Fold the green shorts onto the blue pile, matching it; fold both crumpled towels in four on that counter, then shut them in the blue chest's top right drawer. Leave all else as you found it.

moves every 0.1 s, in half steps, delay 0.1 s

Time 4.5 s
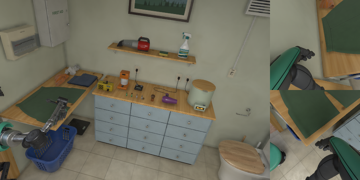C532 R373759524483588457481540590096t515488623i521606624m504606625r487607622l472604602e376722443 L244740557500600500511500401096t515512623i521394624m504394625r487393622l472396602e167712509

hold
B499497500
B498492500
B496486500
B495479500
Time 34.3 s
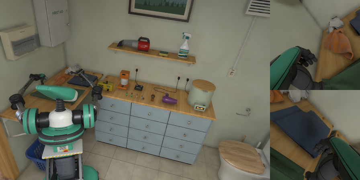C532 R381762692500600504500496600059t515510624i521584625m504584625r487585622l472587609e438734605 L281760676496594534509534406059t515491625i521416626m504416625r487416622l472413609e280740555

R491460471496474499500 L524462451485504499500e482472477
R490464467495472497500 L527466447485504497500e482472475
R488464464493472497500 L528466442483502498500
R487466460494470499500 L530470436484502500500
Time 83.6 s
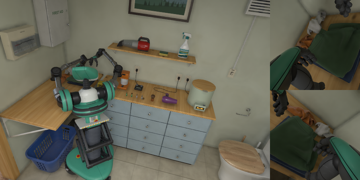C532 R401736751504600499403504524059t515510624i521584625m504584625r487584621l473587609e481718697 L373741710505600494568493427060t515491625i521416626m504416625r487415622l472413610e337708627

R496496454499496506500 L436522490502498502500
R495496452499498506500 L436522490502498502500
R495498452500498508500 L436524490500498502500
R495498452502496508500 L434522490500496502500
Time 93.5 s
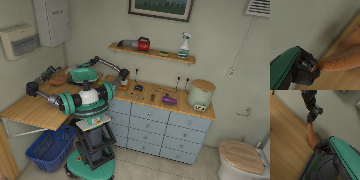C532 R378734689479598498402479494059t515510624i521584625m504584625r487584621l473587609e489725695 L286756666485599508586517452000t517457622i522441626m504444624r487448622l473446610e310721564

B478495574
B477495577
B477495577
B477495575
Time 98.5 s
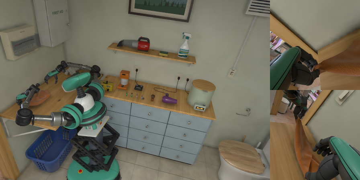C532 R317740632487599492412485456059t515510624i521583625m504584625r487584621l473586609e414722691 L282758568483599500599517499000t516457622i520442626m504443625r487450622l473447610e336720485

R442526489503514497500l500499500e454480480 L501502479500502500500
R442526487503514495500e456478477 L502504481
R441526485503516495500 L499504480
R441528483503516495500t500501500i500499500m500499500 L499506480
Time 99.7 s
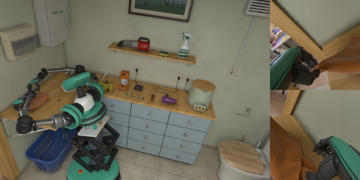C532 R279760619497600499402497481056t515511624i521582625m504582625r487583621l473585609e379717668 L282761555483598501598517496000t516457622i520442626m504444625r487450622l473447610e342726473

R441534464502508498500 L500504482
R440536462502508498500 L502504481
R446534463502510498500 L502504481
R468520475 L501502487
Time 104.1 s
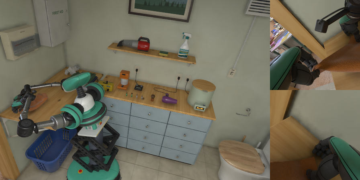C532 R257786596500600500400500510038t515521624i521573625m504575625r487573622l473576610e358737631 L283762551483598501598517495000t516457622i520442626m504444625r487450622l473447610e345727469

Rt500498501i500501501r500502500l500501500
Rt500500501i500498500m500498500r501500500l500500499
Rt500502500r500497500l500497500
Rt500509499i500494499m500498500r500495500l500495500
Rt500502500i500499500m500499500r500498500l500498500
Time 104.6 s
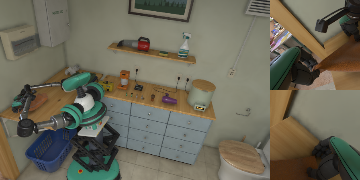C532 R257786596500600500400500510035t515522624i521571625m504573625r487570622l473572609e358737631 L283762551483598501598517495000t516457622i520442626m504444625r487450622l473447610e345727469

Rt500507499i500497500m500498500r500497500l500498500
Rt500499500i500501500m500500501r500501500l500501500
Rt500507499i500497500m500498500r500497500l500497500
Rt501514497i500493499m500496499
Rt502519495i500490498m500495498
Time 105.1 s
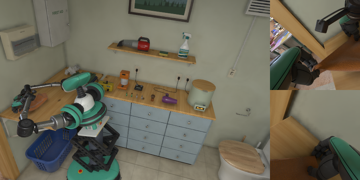C532 R257786596500600500400500510024t515529623i521567625m504570625r488567622l473569609e358737631 L283762551483598501598517495000t516457622i520442626m504444625r487450622l473447610e345727469

Rt502516496i499491498m500495499r500497500l500497500
Rm500496499r500497500l500497500
Rt500503500m500497500r500496500l500496500
Ri500497500m500497500r500496500l500496500
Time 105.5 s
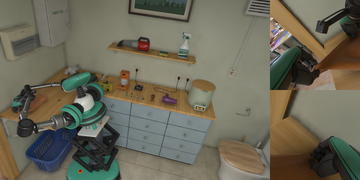C532 R257786596500600500400500510005t517542620i520560624m504564624r488563622l472565609e358737631 L283762551483598501598517495000t516457622i520442626m504444625r487450622l473447610e345727469

Rt499502500m500497500
Rt500504499i500495499m500497500r500498500l500498500
Rt500507498i500494498m500497500r500498500l500498500
Rt500508497i500493498m500497499r500497500l500497500
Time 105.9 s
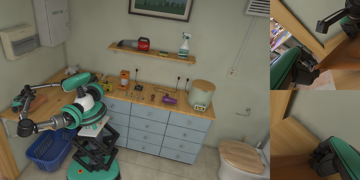C532 R257786596500600500400500510003t517542621i520559624m504561624r488560622l472562609e358737631 L282762551483598501598517495000t516457622i520442626m504444625r487450622l473447610e345727469

Rm500497499
Rt500508497i500492498
Rr500499500l500499500
Rt500509497m500498500r500499500l500499500
Ri500491497r500498500l500499500
Rt500510496l500499500
Rm500498500l500499500
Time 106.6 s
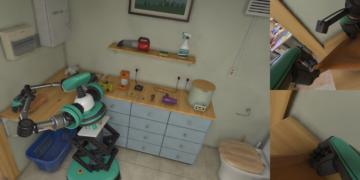C532 R257786596500600500400500510000t517543621i522559625m504557624r488555622l472558609e358737631 L283762551483598501598517495000t516457622i520442626m504444625r487450622l473447610e345727469

Rl500499500
Ri499490497
Rt500510496r500499500l500499500
Rt500511496
Rl500499500
Ri499490497m500498500r500499500
Rl500499500
R500500500t500512495i499489496
R502494500m500498499r500499500l500499500
R502486502i500489496 L498496502
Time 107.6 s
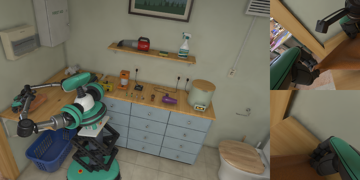C532 R257785596500600500400500510000t517543622i521558625m504556624r488553622l472556609e358737631 L282762551483598501598517495000t516457622i520442626m504444625r487450622l473447610e345727469

R502476502e501498504 L499492504
R504470501e501496506 L499490506
R507468503 L500490508
R508464506 L500488508
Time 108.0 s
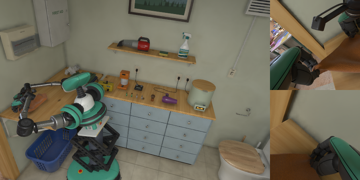C532 R257780596500600500400500510000t517543622i522558625m504555624r488553622l472555609e358735632 L282761552483598501598517495000t516457622i520442626m504444625r487450622l473447610e344727470

R512458509501502506500 L502484510501502504500
R516450515501502512500 L503478512501504506500
R522442526501502514500 L504470518500504508500
R528436533501502512500 L503462522500504508500
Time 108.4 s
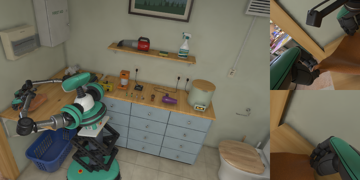C532 R260770600492600501401492511000t517543622i522558625m504555624r488553622l472555609e361730642 L282756555479598502597521493000t516457622i520442626m504444625r487450622l473447610e344725471

R532432540501502512500 L503456524499504506500
R533428544501502512500e534464560 L503452524501504506500e496476517
R535426545503502512500 L504448526502504508500e496476517
R537426545503502512500 L506446525502504508500e498474517
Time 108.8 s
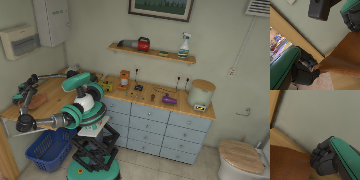C532 R268752610481598503403481513000t517543622i522558625m504555624r488553622l472555609e368722655 L283744561473596503596527490000t516457622i520442626m504444625r487450622l473447610e342721475

R536430541501500512500 L505448523500506508500
R533432536501500514500 L505450521500506508500
R531434530503502514500 L504452519502504508500
R531436526503502512500 L506452519502504510500
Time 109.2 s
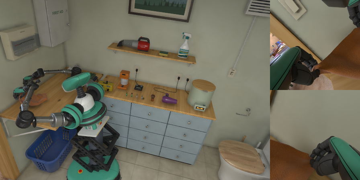C532 R274739617472596504405472513000t517544622i522558625m504555624r488553622l472555609e376718665 L283735565468595505594532487000t516457622i520442626m504444625r487450622l473447610e342716478

R532438523501502512500e530478524 L508452517503504512500
R534440523503502512500e534478525 L508450517503504512500
R534440521503502512500e532482521 L506450517503504512500
R534440521503502512500e531482520 L506450515503506512500
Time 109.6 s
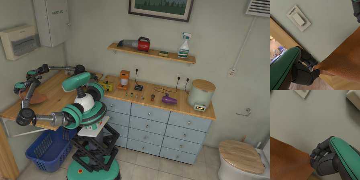C532 R281725622463593506408462514000t517544621i522559625m504555624r488553622l472555609e384713670 L284724569460592507590540484000t516457622i520442626m504444625r487450622l473447610e342713481

R534444521503502512500 L506450515503506512500
R535440519501502512500 L506446515503504512500
R537444516501502512500 L507448515502504510500
R537442516503502512500 L507446515503504512500
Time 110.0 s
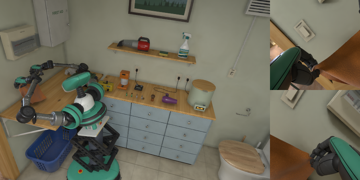C532 R289711627453588508413453515000t517544621i522559625m504555624r488553622l472555609e390711675 L285711573453587511585548481000t516457622i520442626m504444625r487450622l473447610e342710483

R536444514503502512500 L505448513503504512500e508480508
R536444512503502512500 L505448513503504512500
R537444510503502514500e531486511 L505444513503506512500
R535450510503502512500 L505448511502506510500t501487495
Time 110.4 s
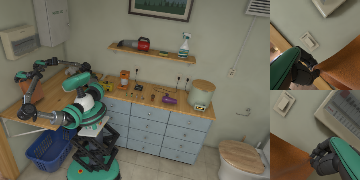C532 R295700630446584510418445515000t517544621i522559625m504555624r488553622l472555609e397709678 L286700576447583514581555480000t516456622i520441626m504443625r487450622l473447610e344706485

R524470505501500506500 L503468505501502506500
R509490502500500502500 L500490502
Lm500506498
hold
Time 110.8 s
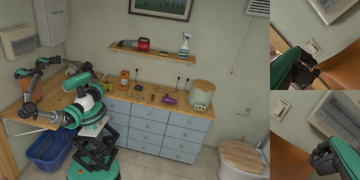C532 R298696631444582511420443515000t517544621i522559626m504555624r488553622l472555609e399708678 L286696577445582515579557479000t516456622i520441626m504443625r487450622l473447610e344705486

hold
L502498500
R502498500 L502498502
L502498502
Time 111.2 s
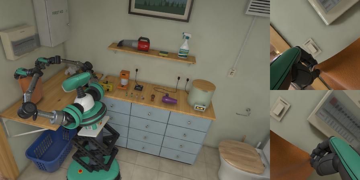C532 R298696631444582511420443515000t517544621i522559626m504555624r488553622l472555609e399708678 L286696577445582515579557479000t516457622i520441626m503444625r487450622l473447610e344705487

hold
hold
hold
hold
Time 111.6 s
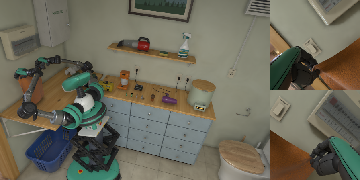C532 R298696630444582511420443515000t517544621i522559626m504555624r488553622l472555609e399708678 L286696577445582515579557479000t516457622i520441626m503444625r487450622l473447610e344705487

hold
hold
hold
R504480499501500504500 L503482497501500504500
R505464497501500506500 L505464495502500508500
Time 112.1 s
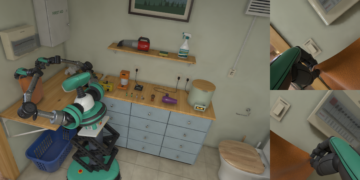C532 R298695631443581511420442515000t517544621i522559626m504555624r488553622l472555609e399708678 L286695577444581515579558479000t516457622i520441626m503444625r487450622l473447610e344704487

R509458494500500508500t500511496 L508458492502500508500
R511462493500500508500 L510462490502500508500
R513466493502500508500i499488496 L512466489502500508500
R514470491502500508500r500499500l500499500 L514470489502500508500
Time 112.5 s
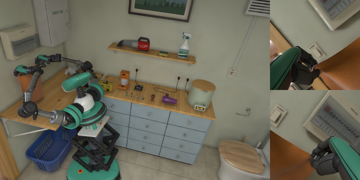C532 R300686629438578512424437515000t517545622i522559626m504556624r488553622l472555609e399705677 L288687575439578516575563480000t516456622i520441626m503444625r487450622l473447610e345703486

R516476490502500508500t500511495m501498499 L516476488502500508500
R516482490502500508500i498487495e513492501 L518480488502500508500
R518486490502500508500 L520486487502500508500
R524488488501500506500 L522490487501500506500e499510488
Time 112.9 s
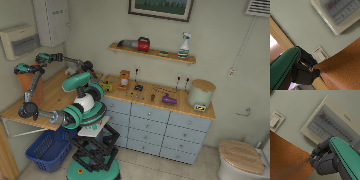C532 R303683627434574513427433514000t517545622i521559626m504555624r488552622l472554609e401704677 L291682573435574517572567481000t516456622i520441626m503444625r487450622l473447610e347703484

R529492485501500506500 L527492484503500505500
R533492484501500506500 L533492482501500506500
R539492481501500506500 L540492478501500506500
R545492480501500506500 L544492478501500504500
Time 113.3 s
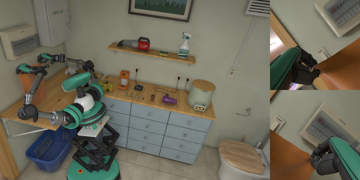C532 R311680624430571513431429513000t516545621i520559626m504555624r488552622l472554609e404703678 L298680568431570518568571482000t516456622i520441626m503444625r487450622l473447610e348705480

R550494478501500504500 L548494477501500504500e503512485
R552496476501500504500 L552496476501500504500
R554498475501500504500e521490501 L553498473501500504500
R554498475501500504500e515494503 L553498473501500504500
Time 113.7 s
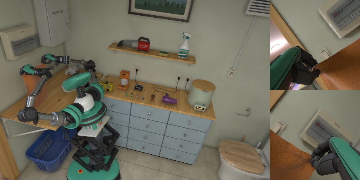C532 R322680619428568514433426513000t516545621i520559626m504555624r488552622l472554609e408702679 L309679563429568519566574483000t516456622i520441626m503444626r487450622l473447610e350707476

R535498484e505500503 L535498484500500502500
R511500495
hold
hold
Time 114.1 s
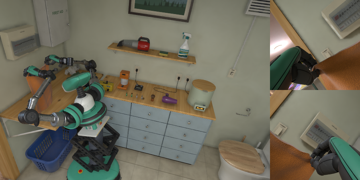C532 R326679617427567514434426513000t516545621i520559626m504555624r488552622l472554609e408702679 L314679561428567519565574483000t516456622i520441626m503444626r487450622l473447610e351707474

hold
hold
hold
L500500500
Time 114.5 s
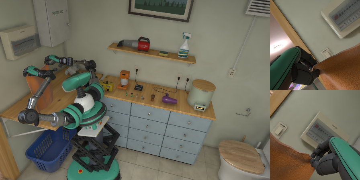C532 R326679617427567514434426513000t516545621i520559626m504555624r488552622l472554609e408702679 L314679561428567519565574483000t516456622i520441626m503444626r487450622l473447610e351707474

hold
R500500500
hold
hold
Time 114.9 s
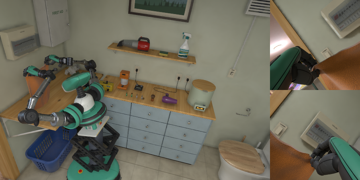C532 R326679617427567514434426513000t516545621i520559626m504555624r488552622l472554609e408702679 L314679561428567519565574483000t516456622i520441626m503444626r487450622l473447610e351707474

hold
hold
hold
hold
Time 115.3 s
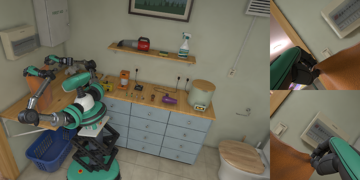C532 R326679617427567514434426513000t516545621i520559626m504555624r488552622l472554609e408702679 L314679561428567519565574483000t516456622i520441626m503444626r487450622l473447610e351707474

hold
hold
hold
hold
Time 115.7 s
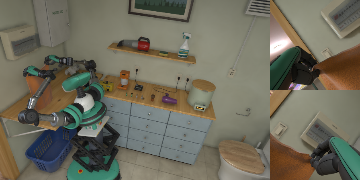C532 R326679617427567514434426513000t516545621i520559626m504555624r488552622l472554609e408702679 L314679561428567519565574483000t516456622i520441626m503444626r487450622l473447610e351707474

hold
hold
hold
hold
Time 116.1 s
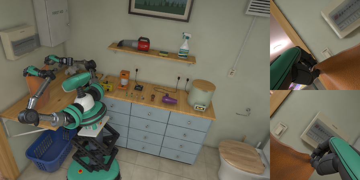C532 R326679617427567514434426513000t516545621i520559626m504555624r488552622l472554609e408702679 L314679561428567519565574483000t516456622i520441626m503444626r487450622l473447610e351707474

hold
hold
hold
hold
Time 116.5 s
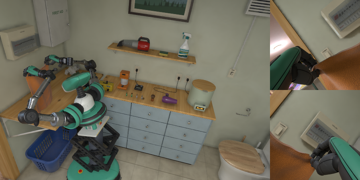C532 R326679617427567514434426513000t516545621i520559626m504555624r488552622l472554609e408702679 L314679561428567519565574483000t516456622i520441626m503444626r487450622l473447610e351707474

hold
hold
hold
hold
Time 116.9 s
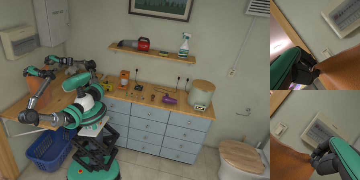C532 R326679617427567514434426513000t516545621i520559626m504555624r488552622l472554609e408702679 L314679561428567519565574483000t516456622i520441626m503444626r487450622l473447610e351707474

hold
hold
hold
hold
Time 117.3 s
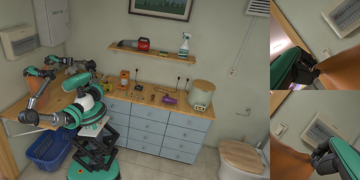C532 R326679617427567514434426513000t516545621i520559626m504555624r488552622l472554609e408702679 L314679561428567519565574483000t516456622i520441626m503444626r487450622l473447610e351707474

hold
hold
hold
hold
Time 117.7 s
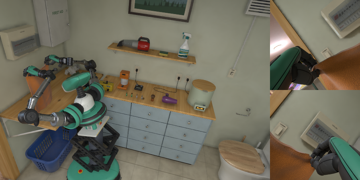C532 R326679617427567514434426513000t516545621i520559626m504555624r488552622l472554609e408702679 L314679561428567519565574483000t516456622i520441626m503444626r487450622l473447610e351707474

hold
hold
hold
hold
